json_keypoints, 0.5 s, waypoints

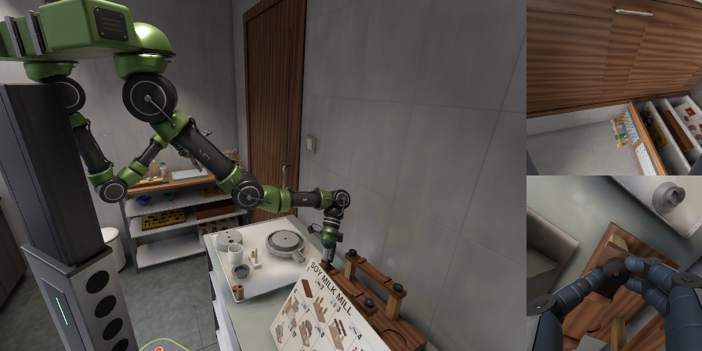R 390 -652 173, 0 0 -100, 100 0 0, 19, tips 0 -18 144, 12 19 145, -12 17 145. L 599 57 461, 90 -28 -33, -30 14 -94, 126, tips 0 103 127, 12 -102 129, -12 -102 129. Base. Camera -381 -787 805, 83 43 -36, 46 -89 -1
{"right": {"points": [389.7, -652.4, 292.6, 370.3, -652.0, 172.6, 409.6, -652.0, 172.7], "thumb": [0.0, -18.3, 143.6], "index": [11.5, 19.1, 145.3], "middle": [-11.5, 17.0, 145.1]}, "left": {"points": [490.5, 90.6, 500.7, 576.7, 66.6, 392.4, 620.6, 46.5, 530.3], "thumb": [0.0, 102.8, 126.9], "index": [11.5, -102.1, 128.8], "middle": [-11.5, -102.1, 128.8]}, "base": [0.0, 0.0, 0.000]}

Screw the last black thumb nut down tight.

{"right": {"points": [390.7, -652.2, 294.2, 373.3, -664.7, 174.1, 407.9, -637.9, 174.3], "thumb": [0.0, -20.9, 143.8], "index": [11.5, 20.6, 145.3], "middle": [-11.5, 18.6, 145.2]}, "left": {"points": [490.6, 91.8, 500.6, 576.7, 67.6, 392.3, 620.7, 47.7, 530.2], "thumb": [0.0, 102.8, 127.1], "index": [11.5, -102.4, 128.6], "middle": [-11.5, -102.4, 128.6]}}
